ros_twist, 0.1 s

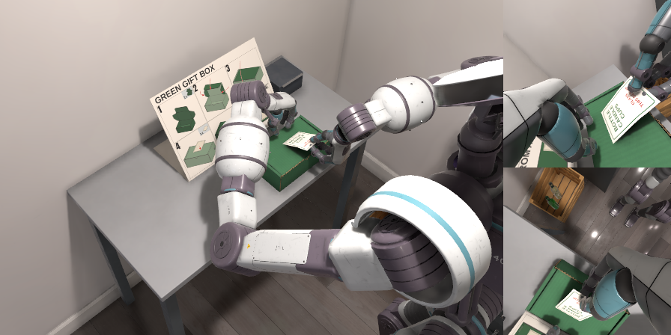R 530 -140 937, 87 2 -50, -50 -1 -87, 0, tips 22 50 153, 30 67 154, 6 67 154. L 661 -121 920, 1 -6 -100, -8 100 -6, 26, tips 21 -35 153, 30 -81 155, 6 -81 154. Camera -141 754 2224, 45 -42 -79, -68 -74 0

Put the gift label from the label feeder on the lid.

right_twist: {linear: {x: 0.068, y: 0.072, z: 0.032}, angular: {x: 0.00, y: 0.00, z: 0.00}}
right_gripper: {position: 0.000}
right_thumb: {thumb_x: 0.000, thumb_y: 0.000, thumb_z: 0.000}
right_index: {index_x: 0.000, index_y: 0.000, index_z: 0.000}
right_middle: {middle_x: 0.000, middle_y: 0.000, middle_z: 0.000}
left_twist: {linear: {x: 0.000, y: 0.000, z: 0.000}, angular: {x: 0.00, y: 0.00, z: 0.00}}
left_gripper: {position: 0.025}
left_thumb: {thumb_x: 0.000, thumb_y: 0.000, thumb_z: 0.000}
left_index: {index_x: 0.000, index_y: 0.000, index_z: 0.000}
left_middle: {middle_x: 0.000, middle_y: 0.000, middle_z: 0.000}
